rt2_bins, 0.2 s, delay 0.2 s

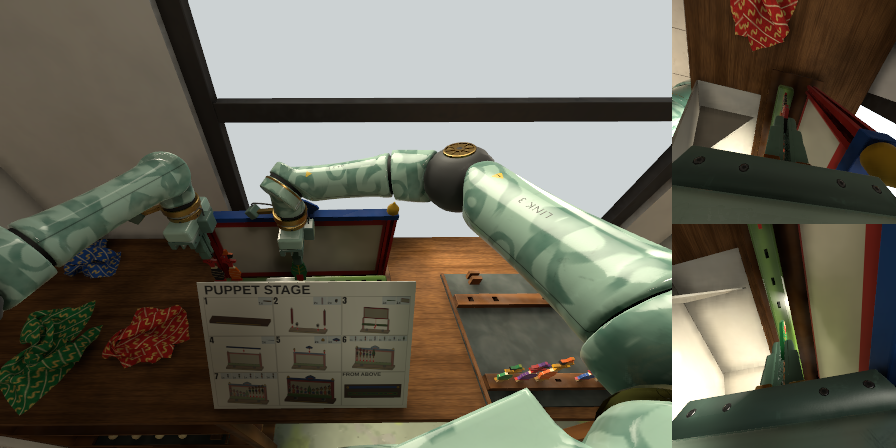R 508 -59 198, 0 -1 -100, 96 -28 0, 4. L 567 142 226, 0 0 -100, 96 -29 0, 4. Base. Camera 104 -25 689, 69 -22 -69, -31 -95 0

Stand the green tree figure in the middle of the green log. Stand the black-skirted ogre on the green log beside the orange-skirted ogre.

0 128 128 128 128 128 128 211 128 128 128 128 128 128 211 128 128 128
